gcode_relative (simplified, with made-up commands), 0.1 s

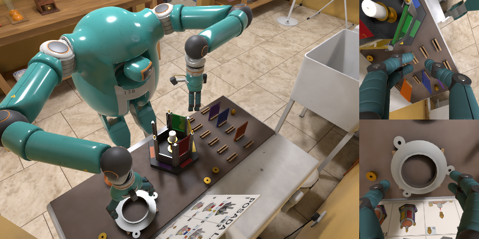R 536 -286 87, -1 1 -100, 0 100 1, 104, tips 0 -61 145, 12 60 147, -12 60 147. L 400 81 175, 2 -3 -100, -81 58 -3, 19, tips 0 18 146, 12 -17 147, -12 -17 146. Base. Camera 847 -362 777, -51 44 -74, 65 76 0

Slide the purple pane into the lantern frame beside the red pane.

T1 G91 G1 X0.0 Y0.0 Z0.0 A0.0 B0.0 C0.0 S104.3
T2 G91 G1 X1.0 Y24.1 Z-9.9 A0.2 B0.3 C7.6 S18.6
